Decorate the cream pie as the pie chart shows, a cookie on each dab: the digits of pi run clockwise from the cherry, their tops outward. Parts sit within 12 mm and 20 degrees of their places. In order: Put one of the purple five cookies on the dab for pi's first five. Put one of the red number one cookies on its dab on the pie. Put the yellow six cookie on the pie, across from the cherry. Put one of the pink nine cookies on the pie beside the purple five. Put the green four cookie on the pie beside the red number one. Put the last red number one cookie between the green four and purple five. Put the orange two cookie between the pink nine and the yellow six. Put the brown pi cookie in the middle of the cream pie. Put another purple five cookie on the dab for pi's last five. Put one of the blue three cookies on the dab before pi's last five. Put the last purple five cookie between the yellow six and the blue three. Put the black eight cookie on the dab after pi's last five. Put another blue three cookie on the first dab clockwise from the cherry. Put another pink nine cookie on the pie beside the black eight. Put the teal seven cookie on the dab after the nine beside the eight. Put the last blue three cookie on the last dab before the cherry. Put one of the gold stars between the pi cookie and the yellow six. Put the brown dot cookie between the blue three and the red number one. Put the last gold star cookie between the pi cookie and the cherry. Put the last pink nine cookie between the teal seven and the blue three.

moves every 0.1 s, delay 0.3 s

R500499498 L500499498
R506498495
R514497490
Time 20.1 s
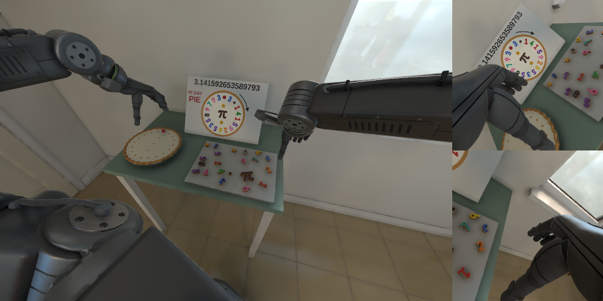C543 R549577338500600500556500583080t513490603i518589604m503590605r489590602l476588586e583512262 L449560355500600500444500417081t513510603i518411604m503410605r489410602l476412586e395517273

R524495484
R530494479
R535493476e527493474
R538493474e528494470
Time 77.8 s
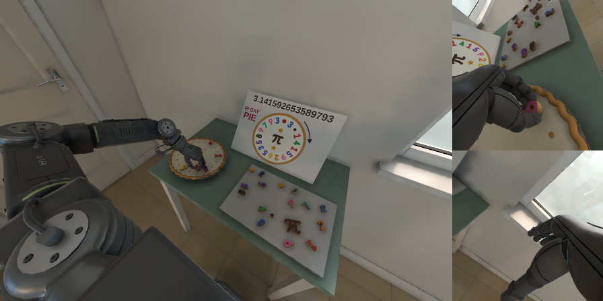C543 R636562283500600500556500583080t513490603i518589604m503590605r489590602l476588586e621527188 L472625358500600500401500514015t513474604i520447605m506447606r492465550l482466546e403554312

L500511499
L500508499500499500500
L500506499
hold
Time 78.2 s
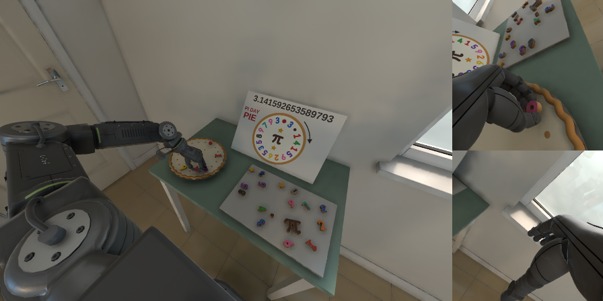C543 R636562283500600500556500583080t513490603i518589604m503590605r489590602l476588586e621527188 L472628358500600500401500512015t513474604i520447605m506447606r492465550l482466546e404555313

hold
hold
hold
Lt500497499i500501500m500502499
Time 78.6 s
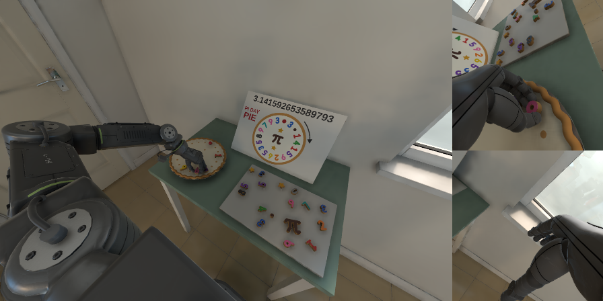C543 R636562283500600500556500583080t513490603i518589604m503590605r489590602l476588586e621527188 L472630358500600500401500512015t513474604i520447605m506447606r492465550l482466546e405555314

L500498499t501500500i500501500m500501500
Lt500501500i500499500m500499500
L500497499t500501500i500498500m500498500
Lt500502500i500497500m500497500
L499497499t500503500i500497500m500497500
L499494499t500503500m500495500r500500501l500500501
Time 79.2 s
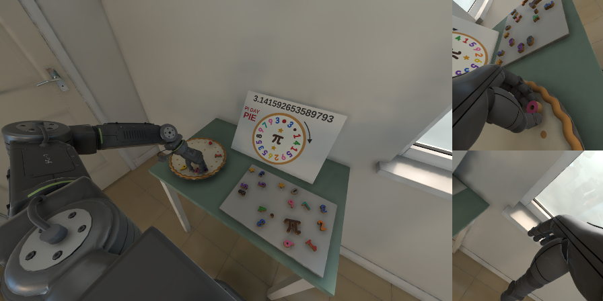C543 R636562283500600500556500583080t513490603i518589604m503590605r489590602l476588586e621527188 L472630358500600500401500512017t513476605i520446605m506447606r492465550l482466546e404555314

L499491499m500497500r500501502
L500486499i500499500r500502503
L502482498500499500500r500502503l500500501
L513483491500493500500l500500501
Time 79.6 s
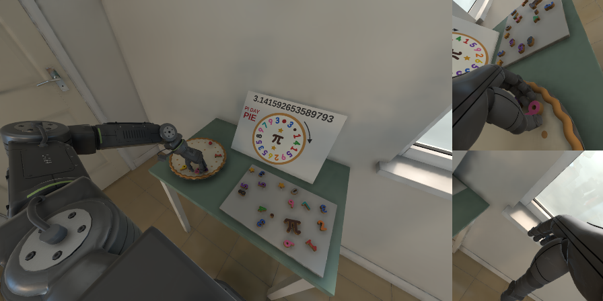C543 R636562283500600500556500583080t513490603i518589604m503590605r489590602l476588586e621527188 L472629358500600500401500512022t513478605i520443605m506443606r492465550l482466546e404555313

L527487483500486500500r500500502
L543492473500477500500l500500501
L556495466500471500500l501501503
L562496462500468499500
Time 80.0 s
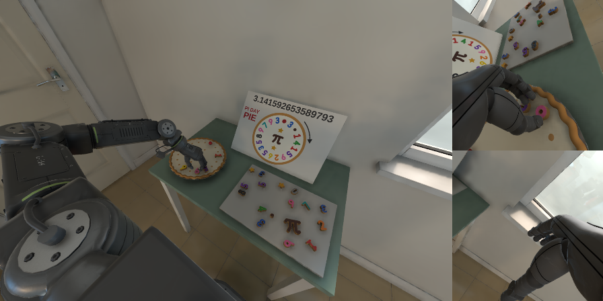C543 R636562283500600500556500583080t513490603i518589604m503590605r489590602l476588586e621527188 L474624357499600500400499507025t513479605i520442605m506442606r492467554l481466547e403554311

L563497461500468499500e526498529
L564498461501467498500e541498540
L566498460501466498500
L569498460502464497500
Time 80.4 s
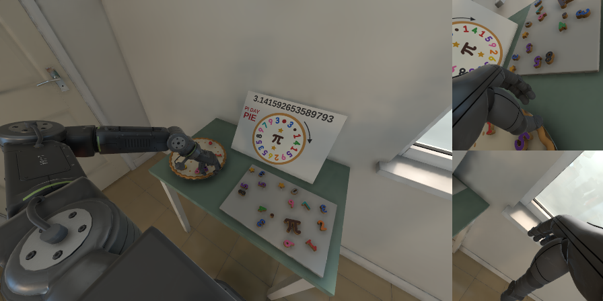C543 R636562283500600500556500583080t513490603i518589604m503590605r489590602l476588586e621527189 L493622346498600500403498474025t513479605i520442605m506442606r492467555l482467550e407554317

L570499460501463497500
L566506462501464497500e608519540
L558516464500467498500e617507526
L542523472501473499500e603492514
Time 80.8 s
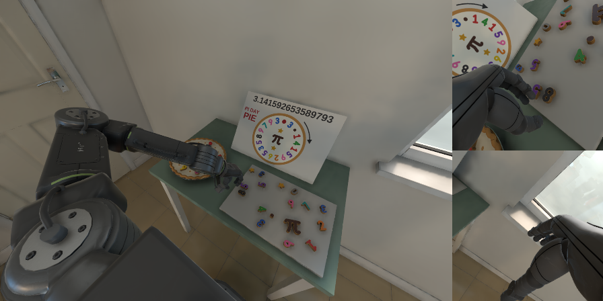C543 R636562283500600500556500583080t513490603i518589604m503590605r489590602l476588586e621527188 L515623332498600499421498439025t513479605i520442605m506442606r492467555l482467550e431557334

L526525482501480499500e581485503
L512519492501487499500e549487499
Le524493498
hold
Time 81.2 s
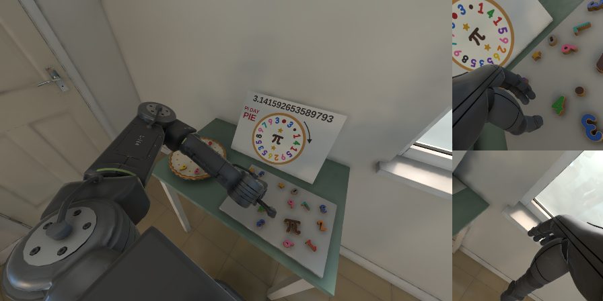C543 R636562283500600500556500583080t513490603i518589604m503590605r489590602l476588586e621527188 L533627321499600499446499416025t513479605i520442605m506442606r492467555l482467550e459558341

hold
hold
hold
hold
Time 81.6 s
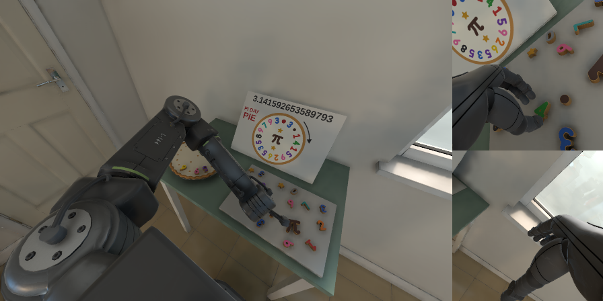C543 R636562283500600500556500583080t513490603i518589604m503590605r489590602l476588586e621527188 L536632320500600500456500410025t513479605i520442605m506442606r492467555l482467550e472555341

hold
L498500500
L497500500
hold
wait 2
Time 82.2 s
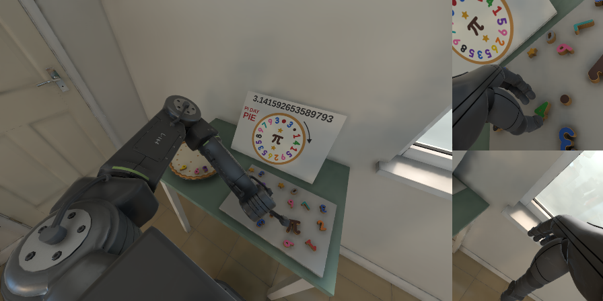C543 R636562283500600500556500583080t513490603i518589604m503590605r489590602l476588586e621527188 L536632320500600500456500410025t513479605i520442605m506442606r492467555l482467550e472555341

L499505500t500502500i500498500m499499499e505499499
L499510500e509500498
L499513500e511499498
L499512500m500499500e510500498
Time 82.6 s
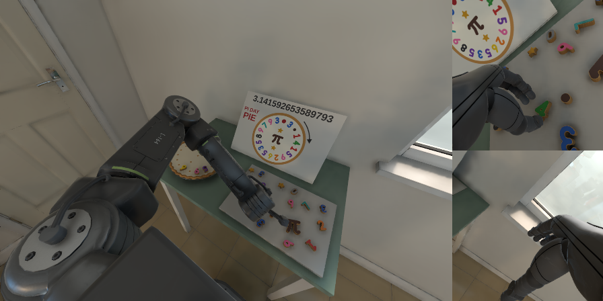C543 R636562283500600500556500583080t513490603i518589604m503590605r489590602l476588586e621527188 L536633320500600500456500410025t513480605i520442605m506442606r492467555l482467550e472555341

L499509500
L499506500
hold
L499501499
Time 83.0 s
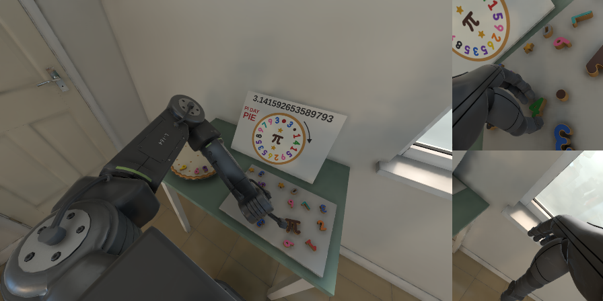C543 R636562283500600500556500583080t513490603i518589604m503590605r489590602l476588586e621527188 L536636320500600500456500410028t513481605i520440605m505441605r492467555l482467550e474554340

hold
hold
Lt500497500i500503500m500502500
Lt500494500i500505500m500504500
Lm500504500
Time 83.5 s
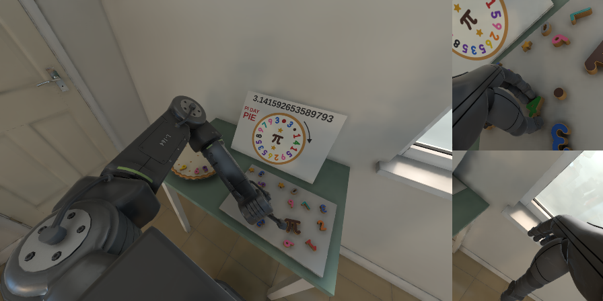C543 R636562283500600500556500583080t513490603i518589604m503590605r489590602l476588586e621527188 L536638320500600500456500410028t513481605i520440605m505440605r492467555l482467550e475555340

Lt500495500i500505500m500504500
L499500500t500496500i500505500m500504500
Lt500499500i500504500m500504500
Lt500496499i500501500m500501500
Lt501493498i499501499m500500499r500500498l500500498
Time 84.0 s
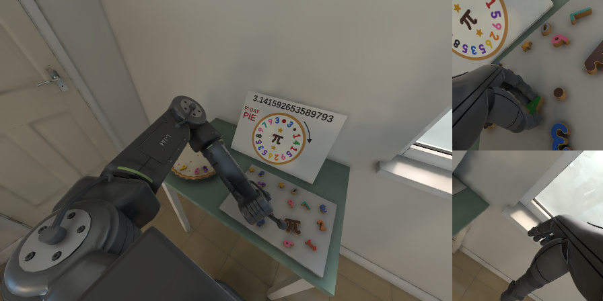C543 R636562283500600500556500583080t513490603i518589604m503590605r489590602l476588586e621527188 L536638320500600500456500410018t513476605i520446605m505445605r492467555l482467550e475555340

L498499500t501491498i499503499m500502499
L497492501m500503499r500500497
L495484504501501500500i500505499m500504499l501500498
L488476514501504500500
